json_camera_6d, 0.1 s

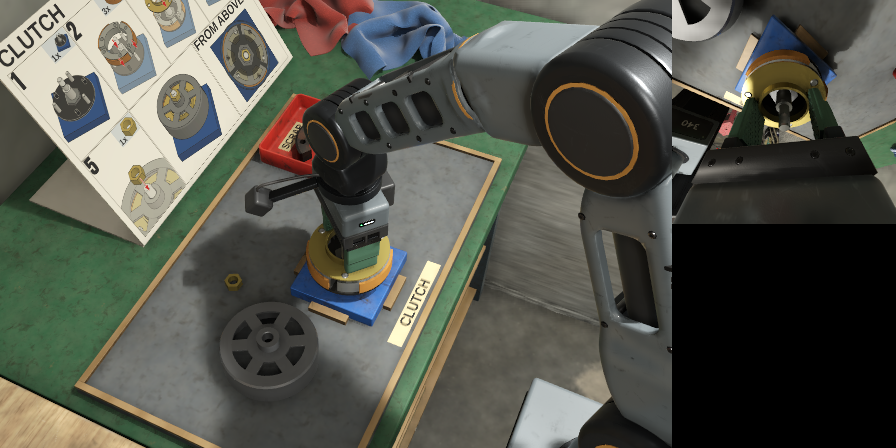R 16 17 923, 1 62 79, -37 -73 58, 56. Base. Camera 822, -2 -63 -78
{"arm": {"position": [0.016, 0.017, 0.923], "rotation": [-0.929, 0.300, -0.219, -0.371, -0.728, 0.577], "gripper": 0.056}, "base": [0.000, 0.000, 0.000]}

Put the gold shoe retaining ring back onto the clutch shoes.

{"arm": {"position": [0.016, 0.019, 0.926], "rotation": [-0.928, 0.301, -0.219, -0.372, -0.727, 0.578], "gripper": 0.046}, "base": [0.000, 0.000, 0.000]}
